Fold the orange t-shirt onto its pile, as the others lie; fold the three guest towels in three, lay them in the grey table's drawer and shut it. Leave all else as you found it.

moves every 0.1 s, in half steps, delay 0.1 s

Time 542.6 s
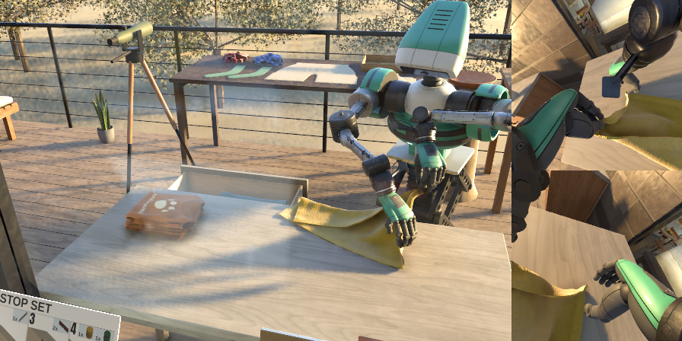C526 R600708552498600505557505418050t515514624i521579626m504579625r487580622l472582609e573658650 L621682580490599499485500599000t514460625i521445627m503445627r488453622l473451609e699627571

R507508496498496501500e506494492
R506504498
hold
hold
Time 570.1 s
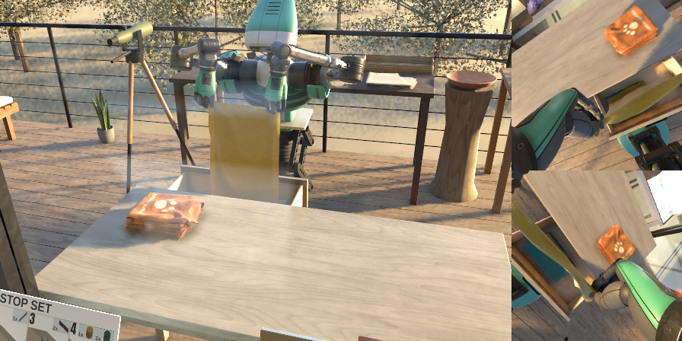C526 R453647691490584554494553416000t515540624i521551626m503548626r487547622l472549609e420618756 L510647676500584554521447582000t515460625i521445627m503445627r488453622l473451609e587623705

R505514517506502498500 L504516513506502500500
R505514517506502500500 L504514513506502498500
R505516517506502500500 L504514513506502498500
R505516515506502498500 L504514513506502498500
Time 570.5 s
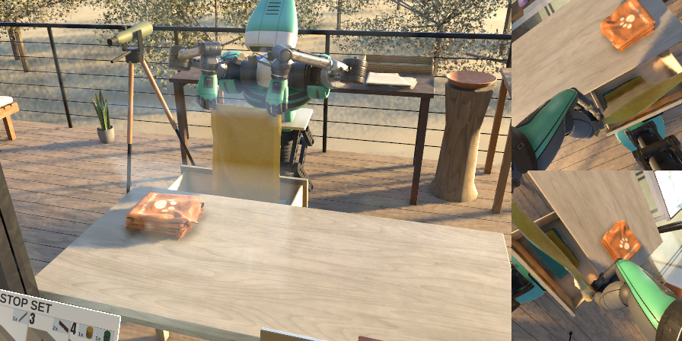C526 R455651695491581558493557418000t515540624i521551626m503548626r487547622l472549609e418619757 L511651679502581558522443579000t515460625i521445627m503445627r488453622l473451609e590625705

R504514513506502498500 L504514513506502498500
R504512511e497496505 L503512510e506500500
R504510511504502501500e498492507 L502510508504502499500e505498503
R503508510e500490506 L502508508
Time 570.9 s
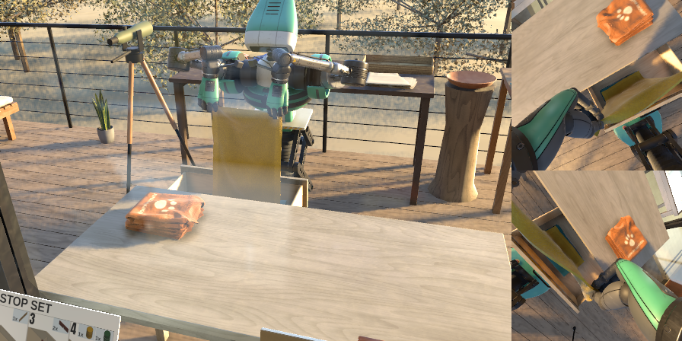C526 R456654698492579560492560420000t515540624i521551626m503548626r487547622l472549609e417619758 L512654681503579561522440577000t515460625i521445627m503445627r488453622l473451609e591626705

R502508508504500499500e501492504 L502508506504500499500
R502504506 L501506504
R501502504 L501504504
hold
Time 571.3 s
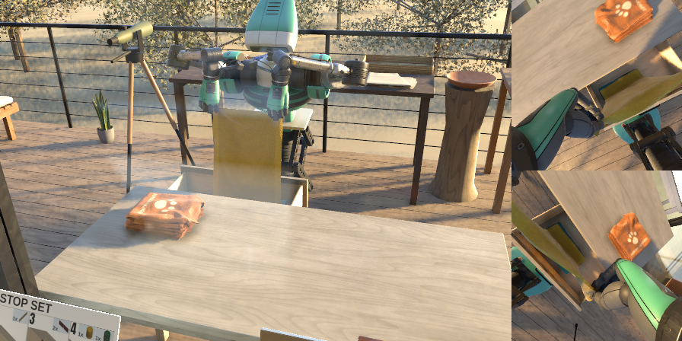C526 R456655700493578562492562422000t515540624i521551626m503548626r487547622l472549609e417618759 L513655683504578563522438575000t515460625i521445627m503445627r488453622l473451609e591627705

R501500502
hold
hold
hold
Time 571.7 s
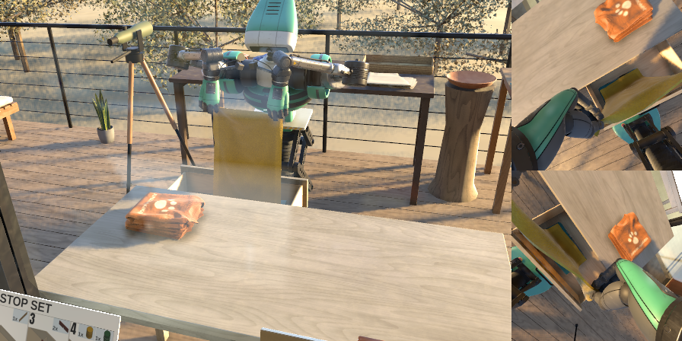C526 R456656700493578562492562422000t515540624i521551626m503548626r487547622l472549609e417618759 L513656683504578563522438576000t515460625i521445627m503445627r488453622l473451609e591627705

hold
hold
hold
hold
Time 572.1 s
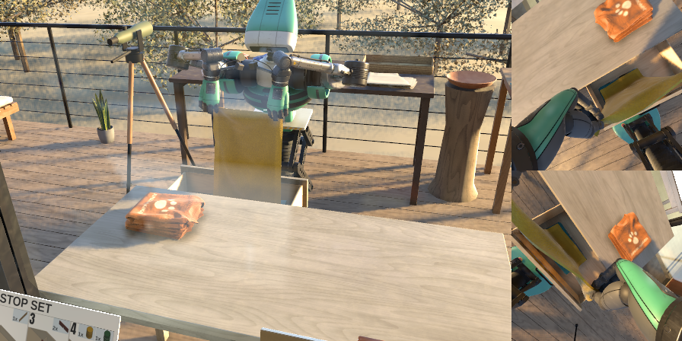C526 R456656700493578562492562422000t515540624i521551626m503548626r487547622l472549609e417618759 L513656683504578563522438576000t515460625i521445627m503445627r488453622l473451609e591627705

hold
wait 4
R501502504 L501502504
R502508508 L502506508
R504514513 L504512513
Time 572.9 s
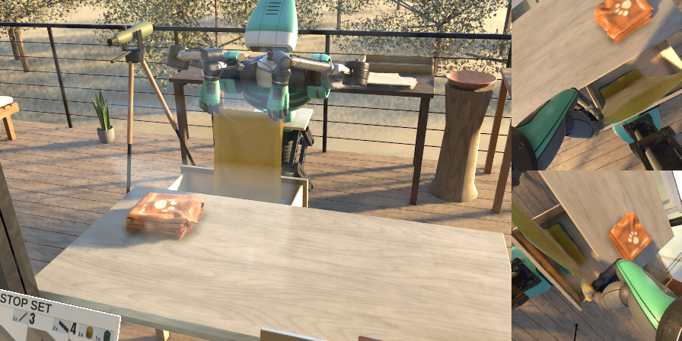C526 R456656700493578562492562422000t515540624i521551626m503548626r487547622l472549609e416618760 L513656684504578563522438576000t515460625i521445627m503445627r488453622l473451609e592627705

R506518519498502501500 L506518519
R508522525 L508524525498502501500
R508526527 L511526528
R509528529 L511528528498500501500
